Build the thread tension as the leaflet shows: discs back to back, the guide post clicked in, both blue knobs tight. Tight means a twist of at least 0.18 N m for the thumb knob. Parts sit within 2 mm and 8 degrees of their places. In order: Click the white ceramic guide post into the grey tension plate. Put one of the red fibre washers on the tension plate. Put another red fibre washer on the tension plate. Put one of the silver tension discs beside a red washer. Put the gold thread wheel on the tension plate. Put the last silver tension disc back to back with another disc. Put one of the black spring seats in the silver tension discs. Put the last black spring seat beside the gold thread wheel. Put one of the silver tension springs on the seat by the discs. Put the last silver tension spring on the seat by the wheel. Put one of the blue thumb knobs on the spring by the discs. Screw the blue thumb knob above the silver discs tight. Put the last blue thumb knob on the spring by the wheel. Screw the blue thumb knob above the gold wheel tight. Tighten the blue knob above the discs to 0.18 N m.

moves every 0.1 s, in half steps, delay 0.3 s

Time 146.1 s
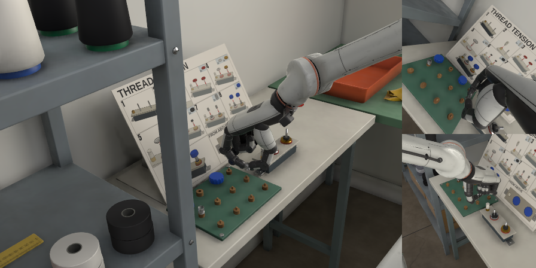C529 R522654480500600500410500544000t524551654i526580656m510564589r486560580l469559573e628544414

R552466556502522500500
R554472558502522500500
R549478553502518500500
R539488543502514500500
R526500530502508498500
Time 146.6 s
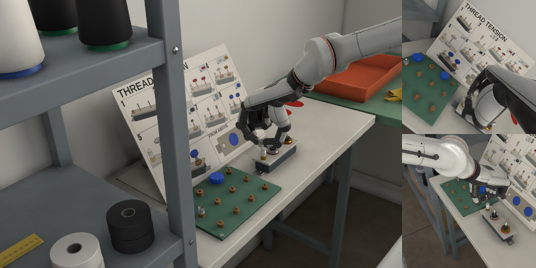C529 R534644493497600501419497559000t524551654i526580656m510564589r486561580l469559572e633544409

R515510517502504498500
R506512506
hold
hold
hold
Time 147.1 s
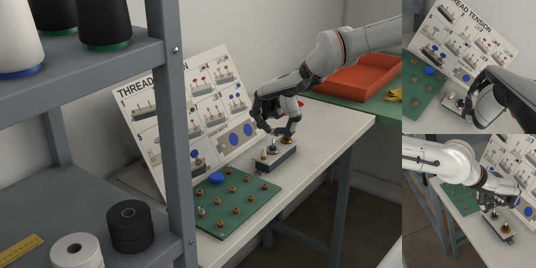C529 R541644501497600502425496566000t524551654i526580656m510564589r486561580l469559572e633545407

R502502500
R502506500
R502506500
R500504500
R500504500
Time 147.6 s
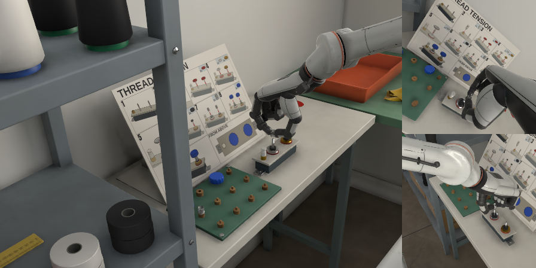C529 R541644501497600502425496566000t524551654i526580656m510564589r486561580l469559572e633545407

R502504500
R502506500
R500506500
R500506500
hold
